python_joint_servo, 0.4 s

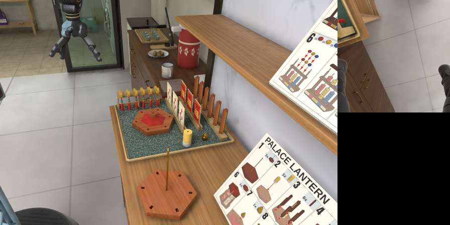R joints 41 30 25 115 -20 38 -94, 603 -211 1063, 0 0 -100, 0 100 0, 152, tips 0 -93 176, 30 125 157, 0 90 178, -30 125 157. Torso joints 626. Base. Camera -510 -717 1533, 82 5 -57, 8 -100 3
arm.servo_j([0.719, 0.529, 0.429, 2.013, -0.344, 0.670, -1.640])
arm.gripper.move(0.152)
arm.move_thumb(0.000, -0.093, 0.176)
arm.move_index(0.030, 0.125, 0.157)
arm.move_middle(0.000, 0.090, 0.178)
arm.move_ring(-0.030, 0.125, 0.157)
torso.move(0.626)
base.move(0.000, 0.000, 0.000)

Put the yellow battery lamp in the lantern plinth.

arm.servo_j([0.717, 0.531, 0.428, 2.010, -0.345, 0.671, -1.637])
arm.move_thumb(0.000, -0.092, 0.176)
base.move(-0.092, 0.004, -0.082)
